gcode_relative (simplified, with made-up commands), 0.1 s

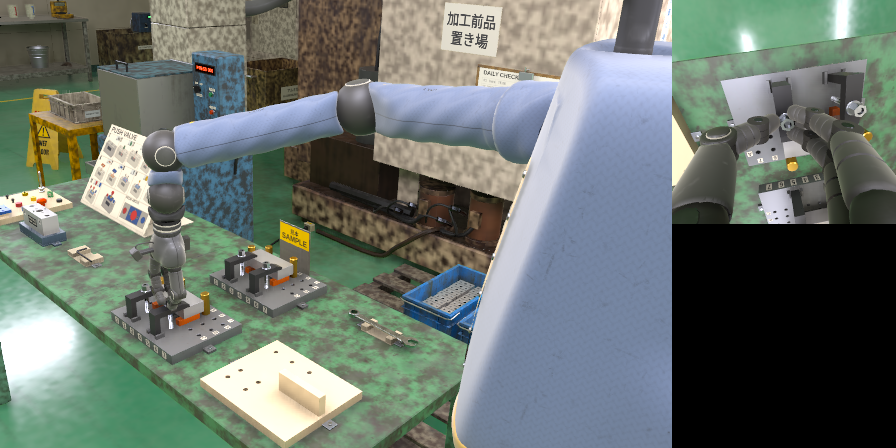R 927 -255 87, 9 -6 -99, 86 -49 11, 9, tips 0 -17 176, 15 14 178, -15 15 178. Base. Camera 48 773 825, 38 -84 -38, -90 -43 4

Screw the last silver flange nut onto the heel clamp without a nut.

G91 G1 X0.0 Y0.0 Z0.0 A0.0 B0.0 C0.0 S14.1
M100 (middle) 0.0 0.9 -0.1
